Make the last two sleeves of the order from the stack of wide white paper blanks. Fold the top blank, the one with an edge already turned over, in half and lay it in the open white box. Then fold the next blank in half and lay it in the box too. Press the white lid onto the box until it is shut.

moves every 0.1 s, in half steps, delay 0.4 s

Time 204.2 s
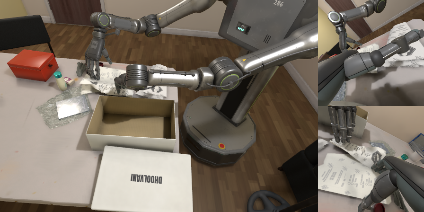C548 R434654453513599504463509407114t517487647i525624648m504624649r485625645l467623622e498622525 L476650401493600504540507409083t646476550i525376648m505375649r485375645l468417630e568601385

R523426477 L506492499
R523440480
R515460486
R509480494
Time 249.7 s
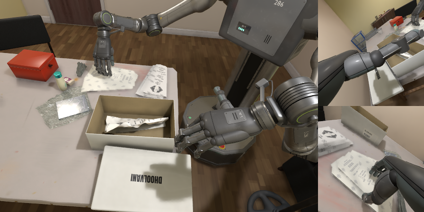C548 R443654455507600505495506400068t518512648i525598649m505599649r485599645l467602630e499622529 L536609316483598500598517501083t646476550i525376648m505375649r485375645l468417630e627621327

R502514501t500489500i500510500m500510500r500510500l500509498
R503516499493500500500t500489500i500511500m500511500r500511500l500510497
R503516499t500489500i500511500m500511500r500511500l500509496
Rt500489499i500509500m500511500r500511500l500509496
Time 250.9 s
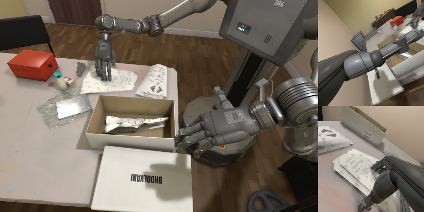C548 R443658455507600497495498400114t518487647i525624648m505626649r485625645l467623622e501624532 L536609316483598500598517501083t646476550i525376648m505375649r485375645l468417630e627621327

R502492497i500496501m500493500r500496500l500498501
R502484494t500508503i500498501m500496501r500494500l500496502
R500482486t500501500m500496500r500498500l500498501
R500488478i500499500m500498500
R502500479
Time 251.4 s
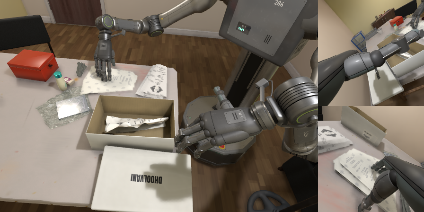C548 R443658455507600497495498400114t518487647i525624648m505627649r485625645l467623622e501624532 L536609316483598500598517501083t646476550i525376648m505375649r485375645l468417630e627621327

R502510487499500502500t500499500i500499500
R502512497
R503508499
hold
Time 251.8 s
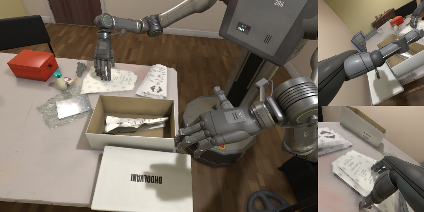C548 R443656453507600498495498400112t518492648i525621649m505622649r485621645l467620624e500624530 L536609316483598500598517501083t646476550i525376648m505375649r485375645l468417630e627621327

hold
hold
hold
R502498504t500503500i500498500m500497500r500498500l500501499
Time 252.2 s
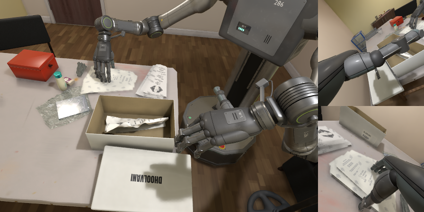C548 R442658451506600497495497400112t518491648i525620649m505621649r485622645l467620624e501625528 L536609316483598500598517501083t646476550i525376648m505375649r485375645l468417630e627621327

R503498507t500506500i500495500m500494500r500495500l500499501
R502498508r500491500l500496502
R500498510t500505500i500496500m500494501r500496500l500494503
R502498511t500505500i500496500m500494501r500496500l500495503
R502498511i500498500m500498500r500496500l500495503
Rt500517501i500492501m500494500r500495500l500495502
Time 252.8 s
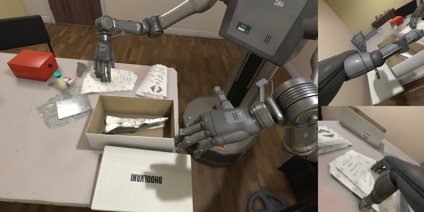C548 R443658452506600497495497400107t518494648i525618649m505619649r485620645l467620623e501625529 L536609316483598500598517501083t646476550i525376648m505375649r485375645l468417630e627621327

Rt500501500i500498500m500497500r500499500l500501499
Rt500506500i500497500r500498500l500501500
Rt500494499i500502499m500498500r500501500l501500500
Rl501499501
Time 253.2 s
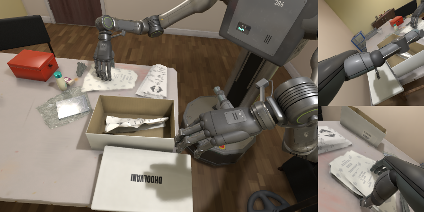C548 R443658453506600497496497400096t518500648i525612649m505614649r485613645l467614627e501625531 L536609316483598500598517501083t646476550i525376648m505375649r485375645l468417630e627621327

Rt500494500
Rt500498500m499498500
hold
Rt500501500m499498501
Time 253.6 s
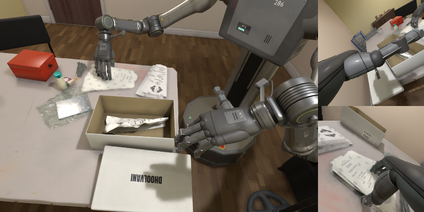C548 R443658454506600497496497400087t518505648i525609649m505612649r486610645l467613627e501625531 L536609316483598500598517501083t646476550i525376648m505375649r485375645l468417630e627621327

Rm500498501
hold
Rt500502500i500497500m500497500r500499500l499498501
R502500504498500499500t500506500i500494500m500495500r500496500l500496502
R502500508
R502500511t500506500m500495500r500495500
R502500511t500507501i500496501m500498500r500495500l500499500
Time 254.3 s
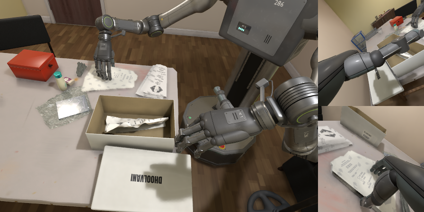C548 R443658454506600497496497400093t518500648i525610649m504611649r485611645l468611628e501625531 L536609316483598500598517501083t646476550i525376648m505375649r485375645l468417630e627621327

Rt501522500i500488500m500494500r500493500l500496500
Rt501533497i499482499m500491499l500495500
Rt501526497i500487499r500496500
R503500499i500490499m500489499r500494500l500495500
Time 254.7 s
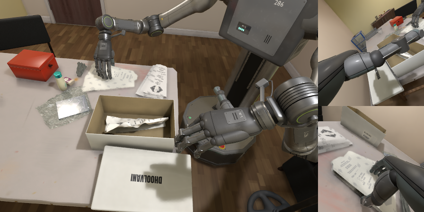C548 R443658455507600496496496400084t518504648i525605649m505608649r486607645l468607630e501625532 L536609316483598500598517501083t646476550i525376648m505375649r485375645l468417630e627621327

Rt499502500i500493500m500489500r500492500l500492500
Rt499498501i500496500r500489500l500490500
Rt499497501i500498500r500489500l500489500
Ri500498500m500496500r500490500l500490500
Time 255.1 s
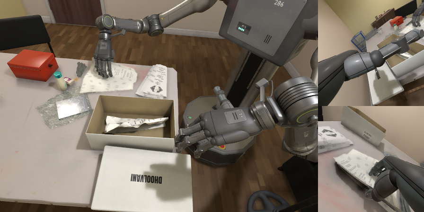C548 R443658456507600496496496400045t519531647i524589649m505601648r486600645l468602630e501624533 L536609316483598500598517501083t646476550i525376648m505375649r485375645l468417630e627621327

Rt500499500
Rt500499500i500499500r500496500
Rl500498500
Rt500499500
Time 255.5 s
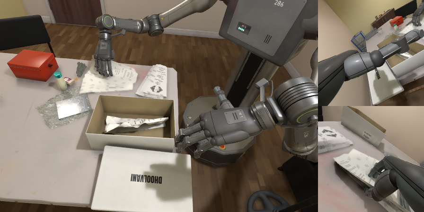C548 R443658456507600496496496400039t519530647i525584649m505591648r486589645l468591630e501624533 L536609316483598500598517501083t646476550i525376648m505375649r485375645l468417630e627621327

hold
Rt498485501i500511501m500509501r500512500l500511500
Rt496477501i500515501l501512500
Rt496475500r500512500l501511500
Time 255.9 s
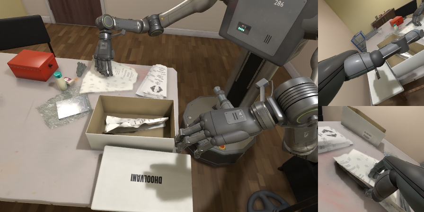C548 R443658456507600496496496400040t518527647i525582649m505589648r486582645l468584630e501624533 L536609316483598500598517501083t646476550i525376648m505375649r485375645l468417630e627621327

Rt496478498r500508500l500507500
Rt497484497l499505500
Rt499495499i500501500l499504500
Rt501504500
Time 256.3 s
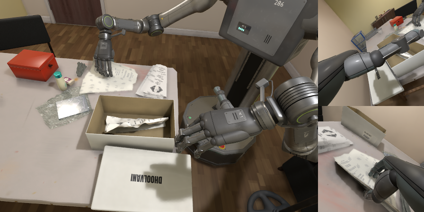C548 R443658456507600496496496400058t517517648i525591649m505594649r486590645l468592630e501624533 L536609316483598500598517501083t646476550i525376648m505375649r485375645l468417630e627621327

Rt502509501
hold
hold
Rt500502501
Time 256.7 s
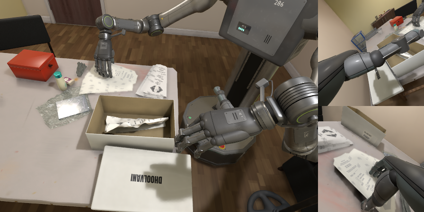C548 R443658456507600496496496400085t513494646i525597650m505596649r486598645l467599630e502624533 L536609316483598500598517501083t646476550i525376648m505375649r485375645l468417630e627621327

hold
hold
hold
R503498499t501501500
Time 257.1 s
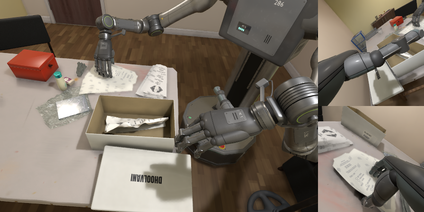C548 R443658456507600496496496400076t515503648i525597650m505596649r486598645l467600630e502624533 L536609316483598500598517501083t646476550i525376648m505375649r485375645l468417630e627621327

R502488501506500499500t501501499
R502480501510502500500
R497478501513512499500
R494482498514522500500t499499500
R493494496520522499500
R497502493523514499500
R499504494518506498500
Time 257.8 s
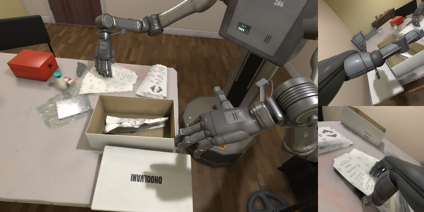C548 R443657456507600498495499400075t515505647i525597650m505597649r486598645l467600630e501624532 L536609316483598500598517501083t646476550i525376648m505375649r485375645l468417630e627621327

hold
hold
hold
hold
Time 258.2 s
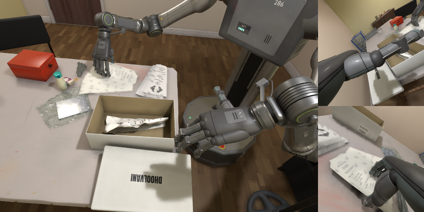C548 R442656456508599508484510402076t515504647i525597650m505598649r486598645l467600630e500624528 L536609316483598500598517501083t646476550i525376648m505375649r485375645l468417630e627621327

hold
hold
Rt502512501
Rt503522501
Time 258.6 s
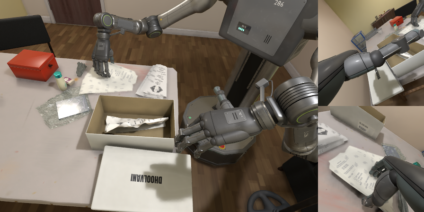C548 R441656456509599513483514402076t515504647i525597650m505598649r486598645l467600630e499623526 L536609316483598500598517501083t646476550i525376648m505375649r485375645l468417630e627621327

hold
hold
hold
hold
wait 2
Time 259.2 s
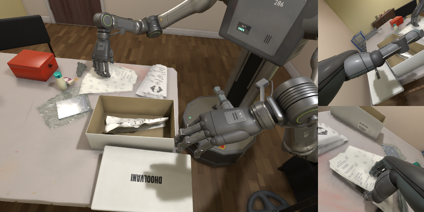C548 R441656456509599513484514402058t517521649i525597650m505598649r486598645l467600630e499624526 L536609316483598500598517501083t646476550i525376648m505375649r485375645l468417630e627621327

hold
R503502502492500502500
R502504504483500503500
R503504507476500503500
R503500509473500504500
R503498509473500504500
R503494507475500505500
